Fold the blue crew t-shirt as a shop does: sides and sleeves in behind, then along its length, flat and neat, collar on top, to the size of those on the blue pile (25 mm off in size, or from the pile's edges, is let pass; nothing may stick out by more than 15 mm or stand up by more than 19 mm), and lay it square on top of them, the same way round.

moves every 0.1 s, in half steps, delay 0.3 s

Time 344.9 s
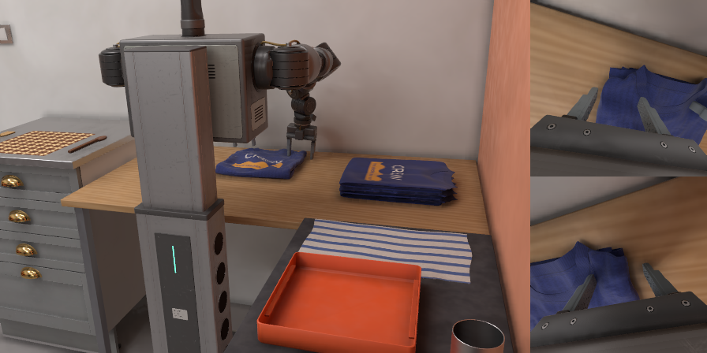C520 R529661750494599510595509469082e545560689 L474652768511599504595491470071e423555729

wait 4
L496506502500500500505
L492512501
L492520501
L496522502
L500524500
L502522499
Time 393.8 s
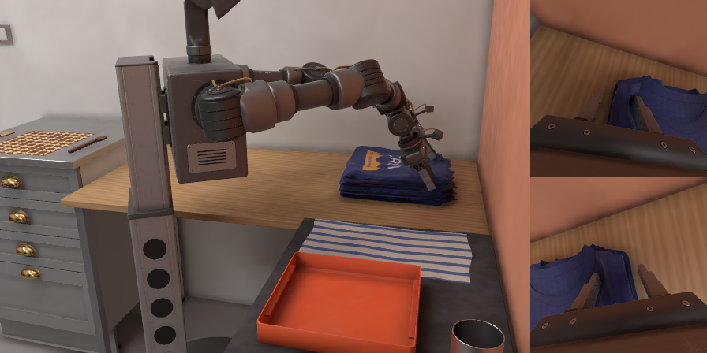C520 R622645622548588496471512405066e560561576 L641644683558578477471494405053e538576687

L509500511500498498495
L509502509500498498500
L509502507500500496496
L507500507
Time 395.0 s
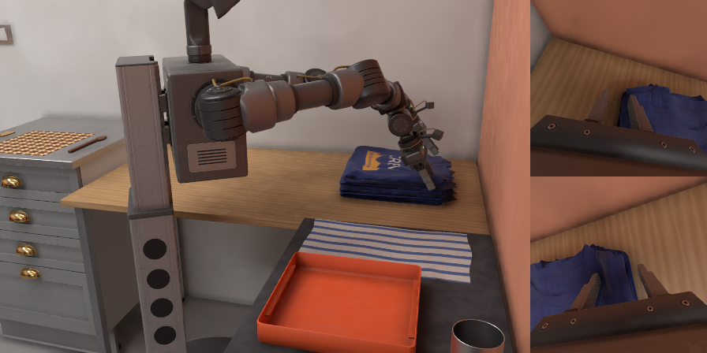C520 R622645622548588496471512405066e560561576 L645641687562575477471495404034e538580684

L484476486502500504500
L489488491
hold
L500500500
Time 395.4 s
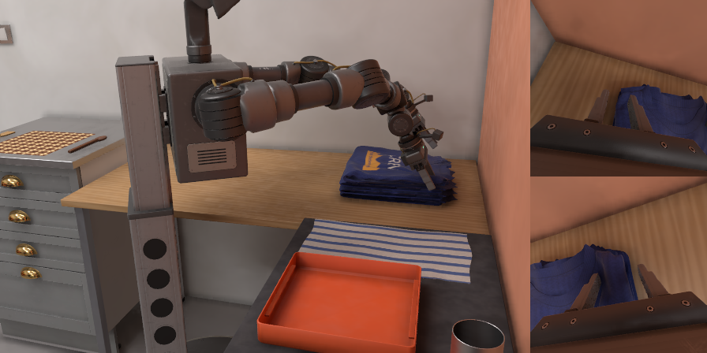C520 R622645622548588496471512405066e560561576 L642634686562575477471495404034e537570693

hold
hold
hold
L502504500
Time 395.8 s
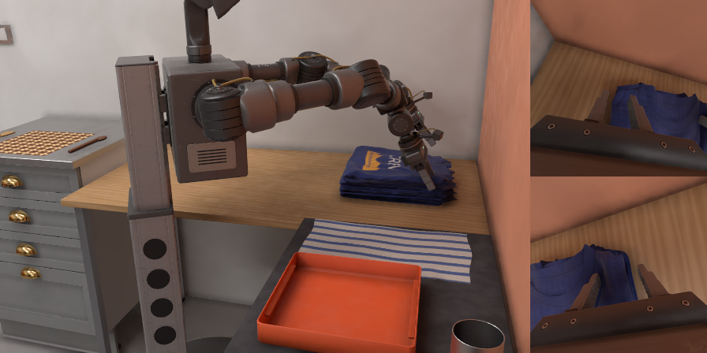C520 R622645622548588496471512405066e560561576 L641633685561576478471495404034e536567695

hold
hold
hold
hold
hold
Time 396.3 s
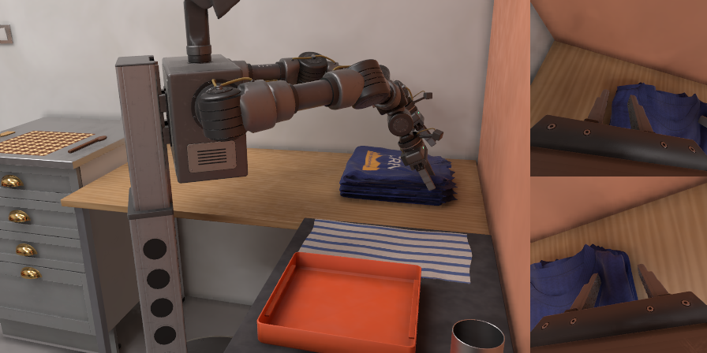C520 R622645622548588496471512405066e560561576 L641633685560577478471495404034e536568694

hold
L497504496
L493508491
L490516487502502502500
L488520484504502502500
L488526482504500502500
L490526485504500502500
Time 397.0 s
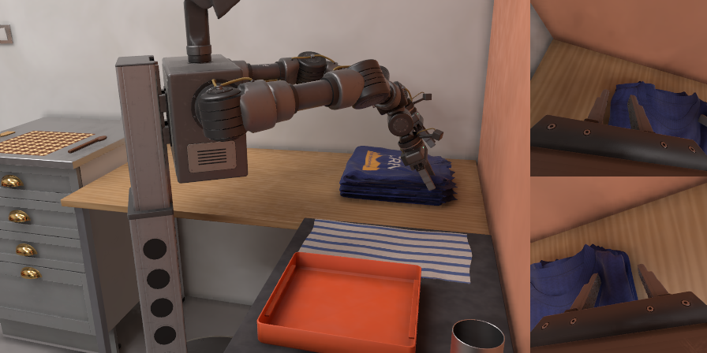C520 R622645622548588496471512405066e560561576 L640634683560577478471495404034e535568696

L493528491504500502500
L495528493504500502500
L498528496
L500524496
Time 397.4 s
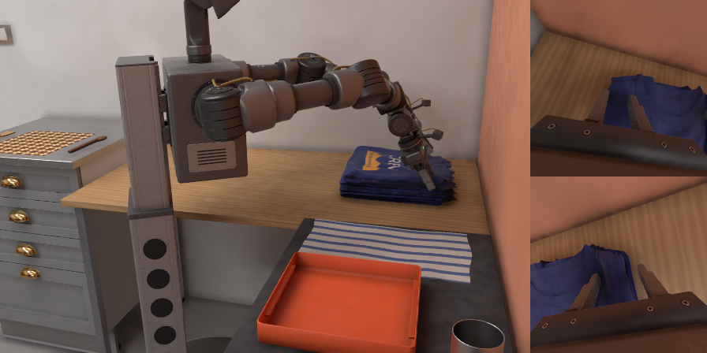C520 R622645622548588496471512405066e560561576 L637640680559578480471498404034e535569697

R498502498 L500518498
R498498498498500502497 L500510498
R500498496
R501498494
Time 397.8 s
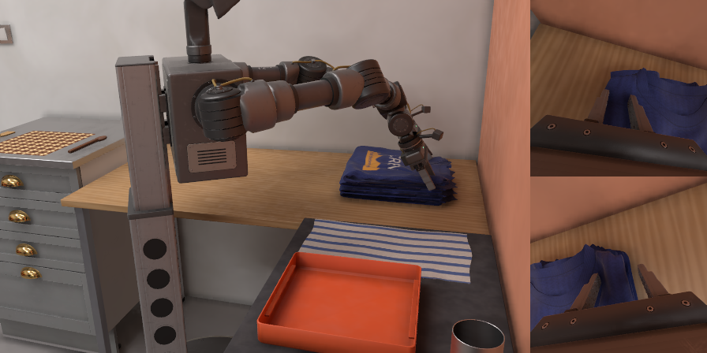C520 R622645622548588496471512405066e560561576 L637644680558579481471498404034e536572695

R503498490500500500493
R504498486500500500490
R502500486
R501502488498500500495
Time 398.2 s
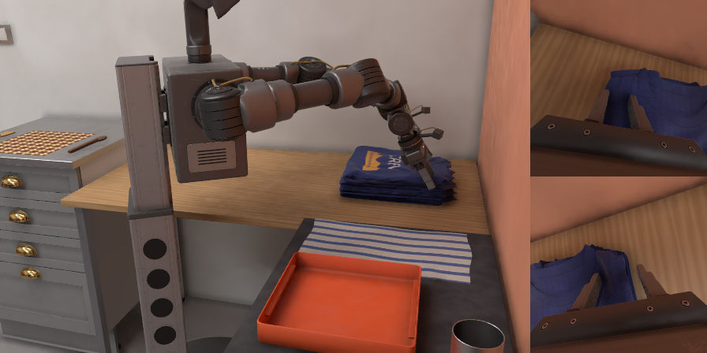C520 R621645621548588495471511405058e560561576 L637644680559579481471498404034e535572696

R501502488
R503502488500500500495
R504500486
R503500488500500502494
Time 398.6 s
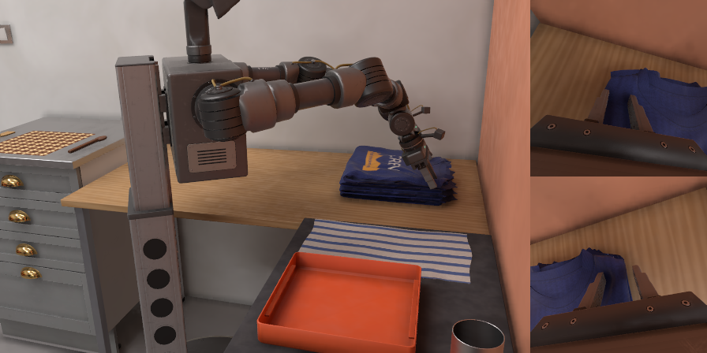C520 R622644619548588495471511405048e561559573 L637644680559579481471498404034e535572696

R503500488
R503500488500500500496
R501500488
R499498488
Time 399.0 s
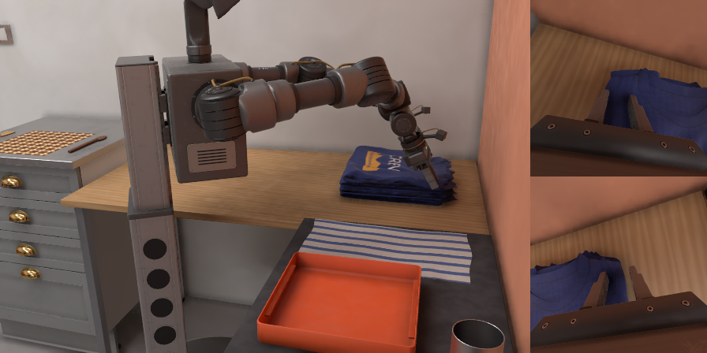C520 R622644616547588495471511405037e563559571 L637644680559579481471498404034e535572696

R499494490
R499486492
R496480498
R496472502
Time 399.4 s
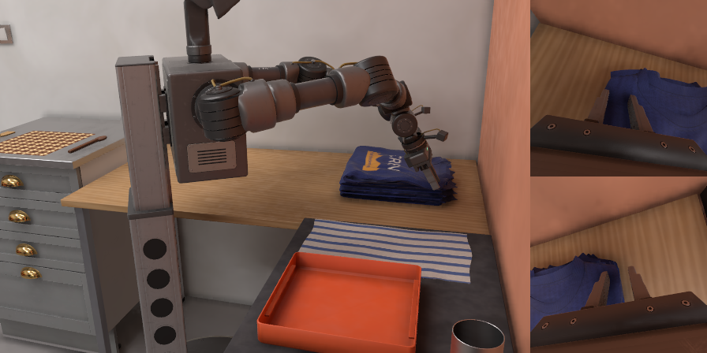C520 R622644613548588495471511405033e564558568 L637644680559579481471498404034e535572696

R495468505500500502500
R493464509500500504500
R490466515501500506500
R490468515
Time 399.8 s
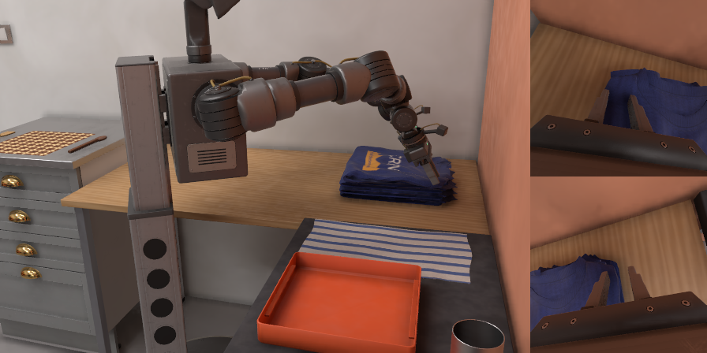C520 R621639613548588496471511405033e564555566 L637644680559579481471498404034e535572696

R495482509
R498494504
hold
hold
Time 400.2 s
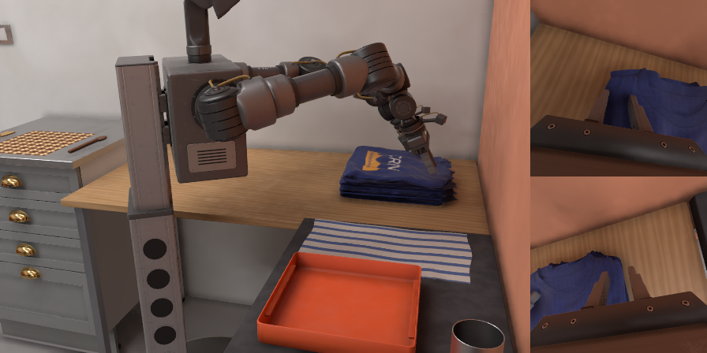C520 R619632616545589496471511405033e563550567 L637644680559579481471498404034e535572696

hold
hold
R502502500
hold
R502502500
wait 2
R498498502502500500500 L500500500
R493494505 L498492500
R487488507502500500500 L496480500500500502500
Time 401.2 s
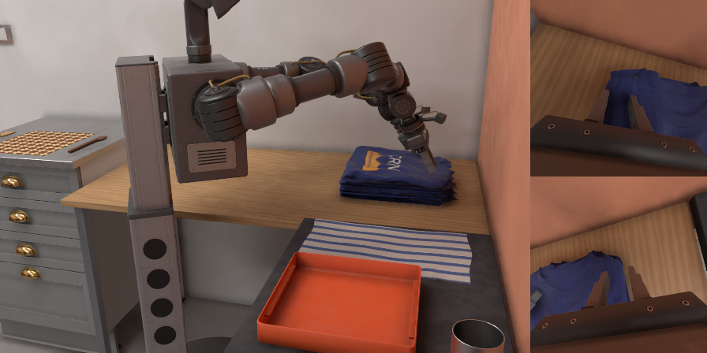C520 R619632616545589496471510405033e562550568 L637644680559579481471498404034e535572696

R481484510504500498500 L494470501
R476480511504500498500 L489462505498500502500
R472480515504500498500 L485458504498500504500
R468480518504500498500 L479456506497500506500
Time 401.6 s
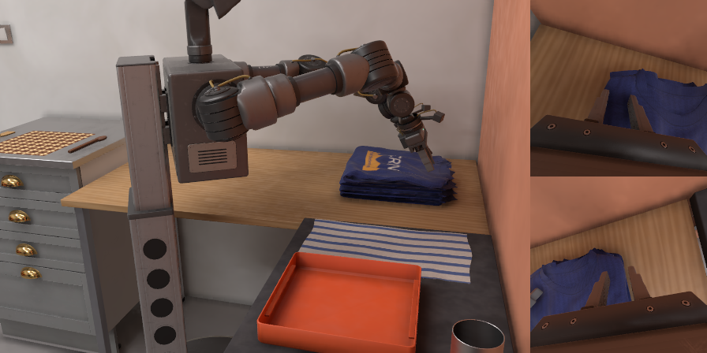C520 R617630617545589498471512405033e562548566 L637641680558579481471498404034e535569697

R464480518504500498500 L471458507497500508500
R464480518504500498500 L463460508497500508500
R464482518504500500500 L459462509497502508500
R461484520504500500500 L454466511497502508500
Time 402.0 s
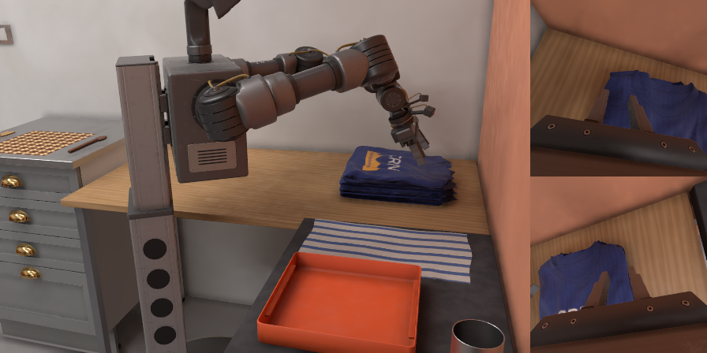C520 R611626620546589500471515406033e562546566 L633633681556581479471495404034e533564701

R461484520504500498500e491480507 L454470511497500508500
R461486520504500498500e487472510 L454474511497500506500
R462488518504500498500e489476511 L454478511497500506500
R460490517e491484511 L452480512497502506500
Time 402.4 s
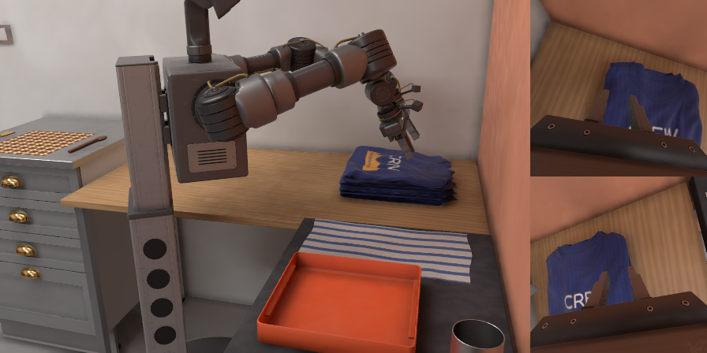C520 R604623624547588503471518406033e561542566 L624626683551583477471492405034e529556709

R459490519504500500500e491486511 L452482510497502506500
R462492518504500500500e486480512 L452484510497500506500
R464492516e484476514 L454486511497500506500
R468494514502500498500e486480514 L458490511
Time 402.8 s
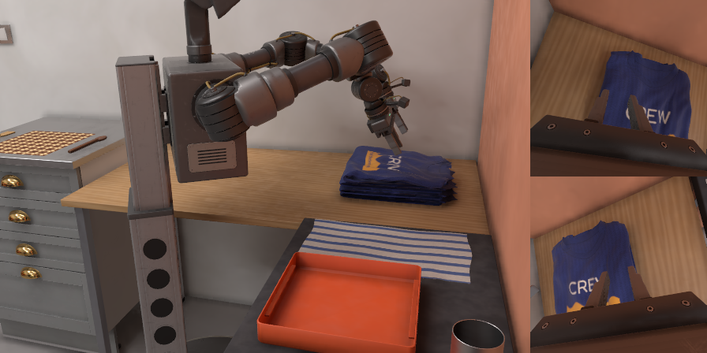C520 R595620628548588505471521407033e559538568 L615621685548584476471489405034e522551717

R472496513e491488511 L465492510498500504500
R481498508502500500500e495496505 L473496507
R485500506e496496503 L481498504
Re498498504
